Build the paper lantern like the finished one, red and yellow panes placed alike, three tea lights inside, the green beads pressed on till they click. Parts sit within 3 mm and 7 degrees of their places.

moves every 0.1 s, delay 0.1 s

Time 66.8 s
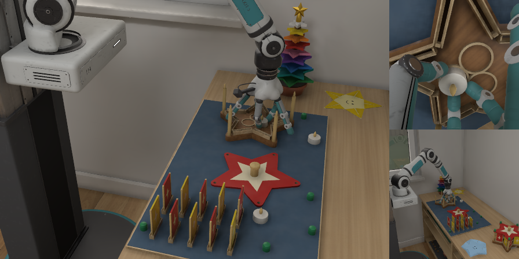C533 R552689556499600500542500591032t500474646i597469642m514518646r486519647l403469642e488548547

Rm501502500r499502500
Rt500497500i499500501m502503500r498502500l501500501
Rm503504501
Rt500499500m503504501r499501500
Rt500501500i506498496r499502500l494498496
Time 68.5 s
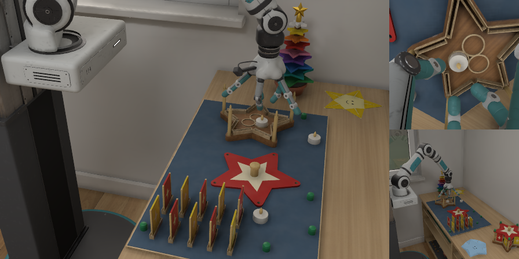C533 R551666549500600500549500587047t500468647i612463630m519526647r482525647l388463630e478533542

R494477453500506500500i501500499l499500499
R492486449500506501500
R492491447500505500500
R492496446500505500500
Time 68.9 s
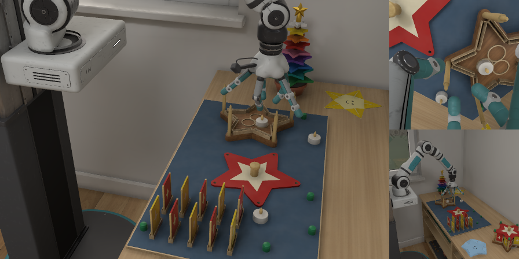C533 R549660528500600501556500583047t500468646i611464631m519526647r481526647l389464631e473528532

R492498445499506500500i502499498l498499498
R492500445499506500500
R492501446500505500500
R492503446500506500500i501500499l499500499
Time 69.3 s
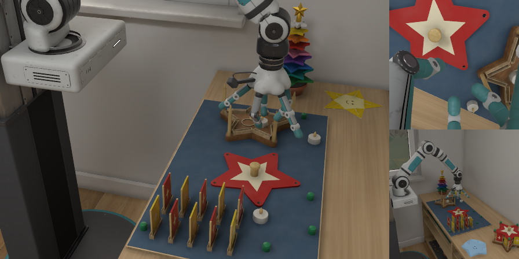C533 R546660505500600501562499578047t500468646i613463629m519526647r481526647l387463629e472529522

R492505446499506500500
R492507447499506500500
R492509447499506500500
R491512448500505500500
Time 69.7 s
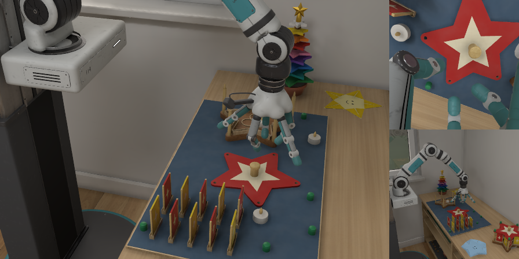C533 R543663482499600501569500572047t500468646i611464631m519526647r481526647l389464631e472533511

R492517449500505500500i502499498l498499498
R493524453499506500500
R493531459499506500500
R495534471499505500500i501500499l499500499
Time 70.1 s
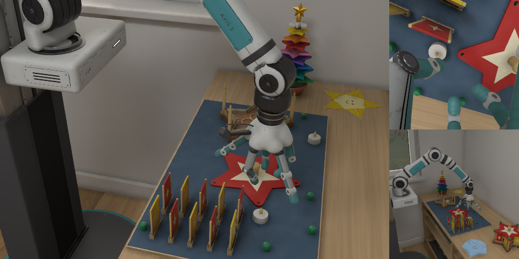C533 R540673462499600501575500566047t500468646i613463629m519526647r481526647l387463629e475542499

R497532484499504499500
R498523494499503499500
hold
R499500500
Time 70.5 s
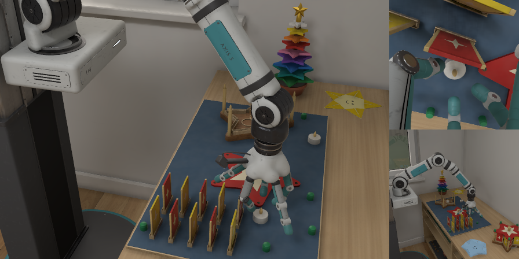C533 R539683457499600500578500563047t500468646i611464631m519526647r481526647l389464631e477549495

R499499500500500500500i502499498l498499498
hold
hold
Ri501500499l499500499
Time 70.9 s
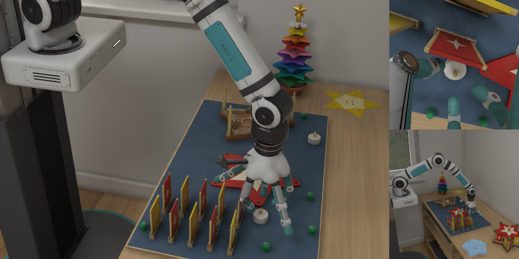C533 R539683457499600500578500563047t500468646i613463629m519526647r481526647l387463629e477549495

R499499501
R499499502
hold
Ri502499498l498499498
hold
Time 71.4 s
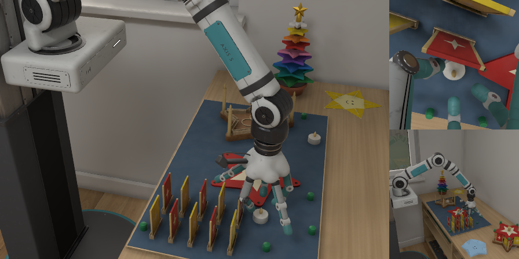C533 R539683458499600500578500563047t500468646i611464631m519526647r481526647l389464631e477549496

hold
R500504500i501500499l499500499
R501510500
R501515500
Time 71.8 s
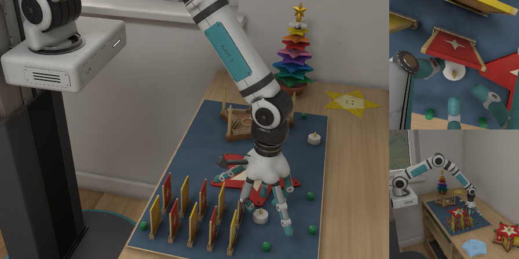C533 R539686458499600500578500563047t500468646i613463629m519526647r481526647l387463629e478551495

R500517500
R499515501
R499511501
R499506500
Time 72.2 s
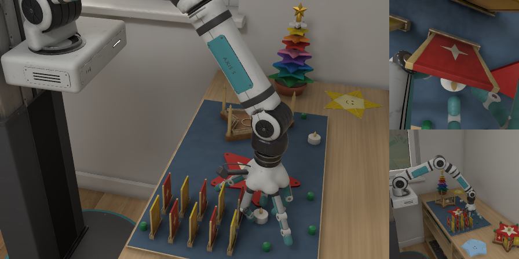C533 R540692458499600500578500563047t500468646i613463629m519526647r481526647l387463629e480555494

hold
R499499500
Rt500501500m498498500r501498500
Rt500505500m496495500r503495500
hold
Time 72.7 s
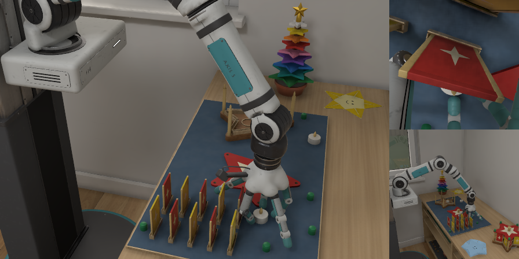C533 R540693458499600500578500563044t500469646i613463629m518524647r482524647l387463629e480556494

Rt500505500m496495499r504495499
Rt500505500m496495499r504495499
Rt500505500m497495500
Rt500505500m497496500r503496500
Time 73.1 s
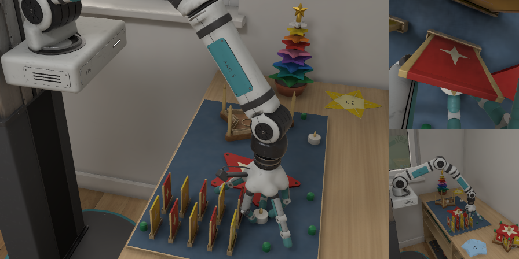C533 R540693458499600500578500563032t500475647i613463629m514519647r486519647l387463629e480556494

Rt500502499m499499499r501499499
R499500500t500505497i497501503m497497497r503497498l503501503
Rt500508495i494502505m496494496r504494496l506502505
Rl506502505
Rt500508497i494502505m495493497r504494497l506502505
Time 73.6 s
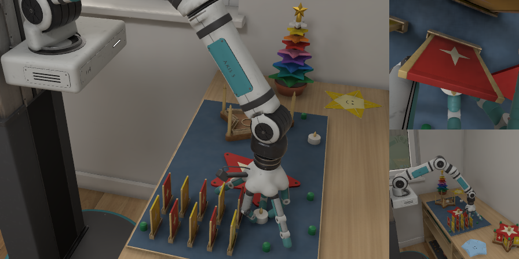C533 R540693458499600500578500563030t500476646i609465632m514519646r487519646l391465632e480556494

Rt500508497i494502505l506502505
Ri494502505l506502505
Ri494502504l506502504
R499497500i494502504l506502504
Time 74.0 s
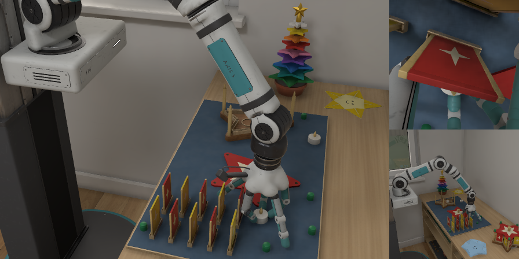C533 R540693458499600500578500563030t500476646i603467638m513518647r487518646l397467638e480556494

R499487500i494502504l506502504
R499474500500499500500i493502504l506502504
R499459502500497500500
R500450505500495500500
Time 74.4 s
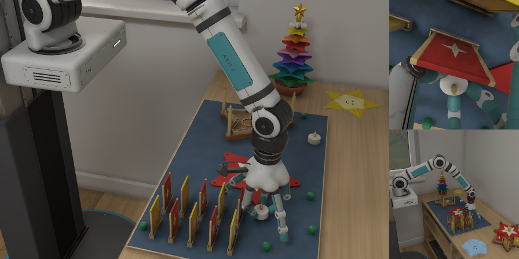C533 R540686458499600500577500564030t500476646i595469642m513519647r487518646l404469642e477549496

R500451516500493500500i497501502
R500458529500491500500i497501502
R501468541500489500500
R501477548501489500500i499500500
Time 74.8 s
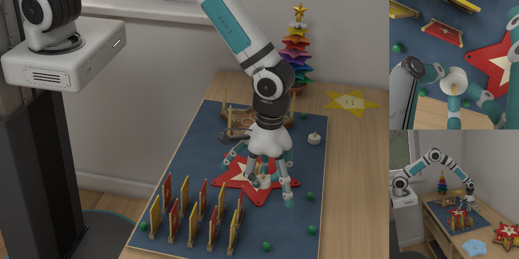C533 R540666466500600500569500572030t500476646i592470644m513519647r487518646l406470643e472535505

R501486551501489501500
R501492552500490500500
R501496553500490500500i499501500
R500498554501489500500
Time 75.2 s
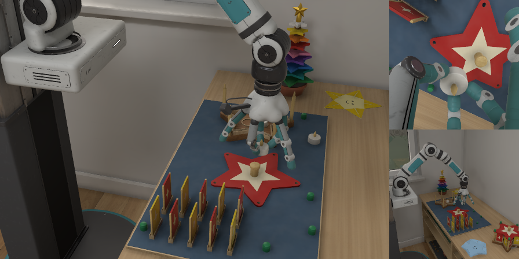C533 R541661489500600500557500582030t500476646i591470644m513519647r487518646l406470643e470529516

R500499554501489500500
R500499553501489500500
R501499553501490500500
R501499553501490500500
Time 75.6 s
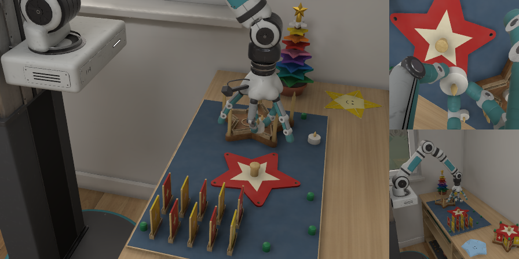C533 R541661512499600500543500590030t500476646i590471645m513519647r487518646l406470643e470526527

R500499553500489500500
R500499553500489500500
R501499553501490500500
R501501552501490500500
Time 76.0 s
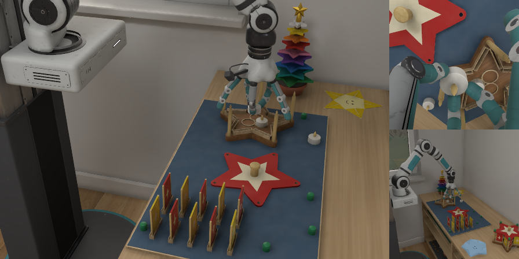C533 R542661535499600499528501596030t500476646i590471645m513519647r487518646l406470643e470526537

R500509550501489500500
R500519545501490500500
R500533530501492500500
R499543515501494499500
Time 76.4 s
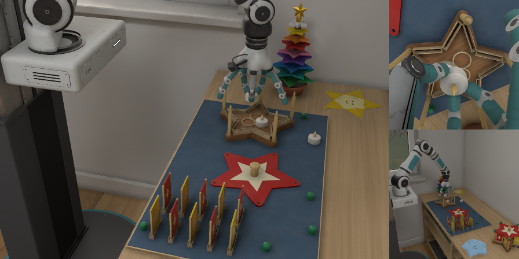C533 R543667556499600500513500599030t500476646i590471645m513519647r487518646l406470643e475531546

R498541504501496499500
R499531500
R499516499
hold
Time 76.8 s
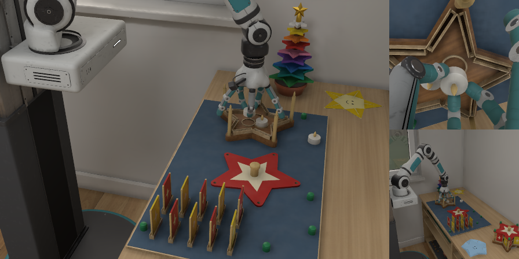C533 R543683558499600501508500600030t500476646i590471645m513519647r487518646l406470643e482539548

hold
hold
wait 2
R499499498
hold
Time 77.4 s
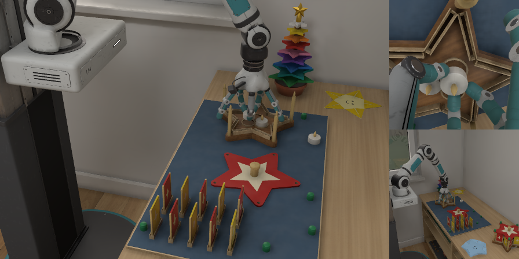C533 R542683558500600501508499600030t500476646i590471645m513519647r487518646l406470643e482539548

hold
hold
R499503500
R498507500
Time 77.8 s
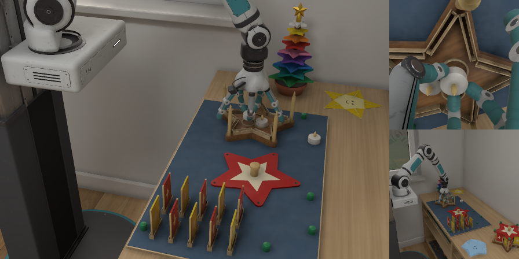C533 R542684558500600501508499600030t500476646i590471645m513519647r487518646l406470643e482540548

R498508500
R499507500
R499505500
R499503499
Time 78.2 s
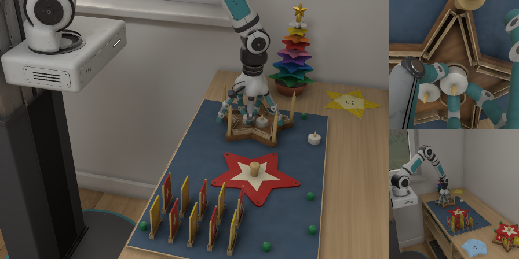C533 R542688558500600501508499600030t500476646i590471645m513519647r487518646l406470643e484542548

R499502499
hold
R499500500
Ri499500500m495493495
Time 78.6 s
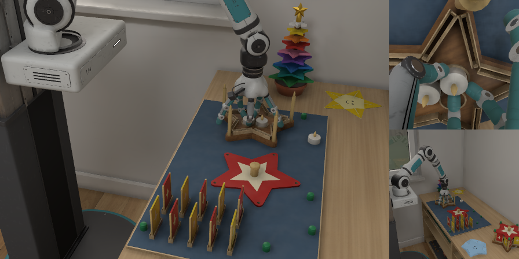C533 R542688558500600501508499600030t500476646i590471645m513519647r487518646l406470643e484542548

hold
hold
Rt500504498m498497498r502498499
Rt500501500i501500500m500500501r501500500
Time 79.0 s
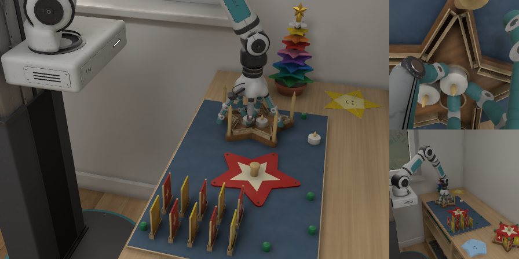C533 R542688558500600501508499600030t500476646i589471645m513519646r486518646l406470643e484543548

Rt500499500m500500501r500501500
Rm500501500r499501500
Rt500499500m500501500
Rt500499500m501501500r499501500
Rt500497500m502502500r498502500
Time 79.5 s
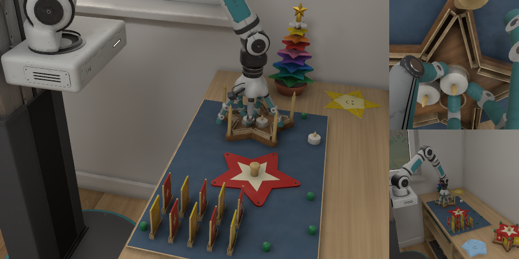C533 R542689558500600501508499600034t500474647i590471645m514520647r485520646l406470643e484543548

R499499499
Rt500499500i506498497l495498497
Ri515495491m501501500l490497493
Ri516495490m501501500r500501500l486495490
Ri515495490l488496490
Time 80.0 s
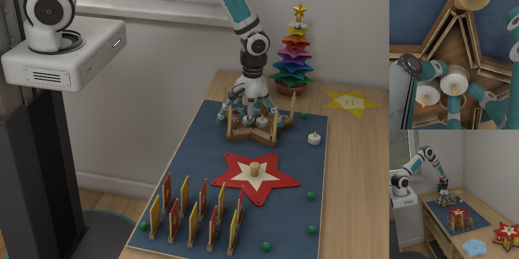C533 R542689558500600501508499600038t500472647i598469640m516522647r484522647l400468640e484543548

Rt500499500i510496492r500501500l491497492
Ri507497494l495499496
Ri504498496l498499498
R499493499
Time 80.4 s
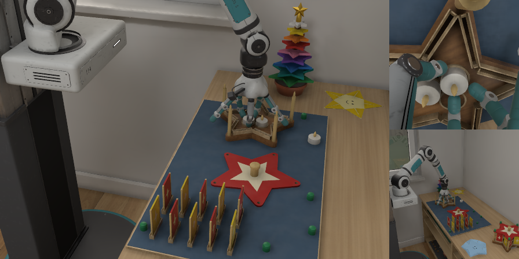C533 R542689558500600501508499600040t500472647i610464631m516523647r484523647l392465634e484543548

R499482499l496499496
R499468499500496500500t500497500i501500499m502503500r498503500l496499496
R499456499500490500500t500496500r497503500l496499497
R502450498500487500500m502503500l498499498
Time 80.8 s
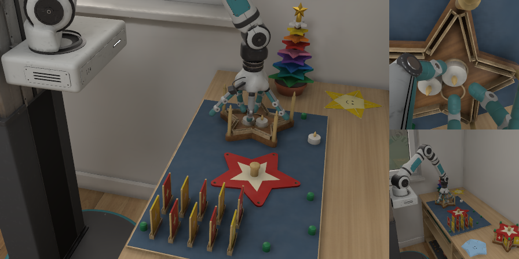C533 R542679558500600501504499600042t500470647i612463629m517524647r483524647l392465634e478535547

R507451496500486500500l497499497
R517460492500485500500l496499496
R531474487500485500500
R542488483500486501500
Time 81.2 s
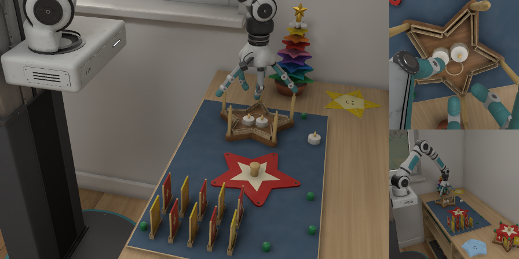C533 R548661556500600501483499598048t500468647i613463629m519526647r481526647l389464630e474530544

R546498481500486501500
R546504480500485499500
R545508480500485499500
R543513482500485499500
